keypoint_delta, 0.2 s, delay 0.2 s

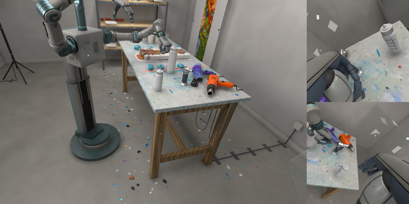R -169 177 1148, 0 100 0, 99 0 -15, 93, tips 15 -10 122, 21 103 119, 4 105 123, -13 105 119, -28 101 98. L 110 433 1316, 0 100 -1, -64 0 77, 0, tips 18 -41 103, 20 -53 102, 7 -34 78, -8 -30 71, -17 -31 62. Camera 1511, 4 56 83, 100 -7 0

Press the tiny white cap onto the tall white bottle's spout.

R500500500 L485509484501500500500500500t500502500i500497500m499499503r500500501l500500502
